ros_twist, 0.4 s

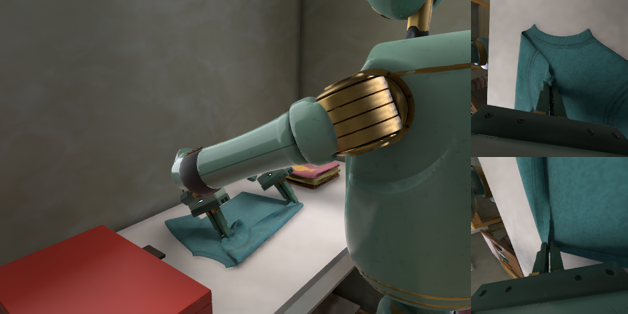R 446 -163 802, -64 -10 -76, 75 13 -64, 5. L 471 124 802, -52 -9 -85, 84 14 -53, 4. Base. Camera -160 752 1312, 65 -70 -32, -74 -67 -3

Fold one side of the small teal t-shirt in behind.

right_twist: {linear: {x: -0.015, y: -0.004, z: 0.010}, angular: {x: 0.00, y: 0.00, z: 0.00}}
right_gripper: {position: 0.018}
left_twist: {linear: {x: -0.029, y: -0.004, z: 0.007}, angular: {x: 0.00, y: 0.00, z: 0.00}}
left_gripper: {position: 0.018}
cmd_vel: {linear: {x: 0.000, y: 0.000}, angular: {z: 0.000}}
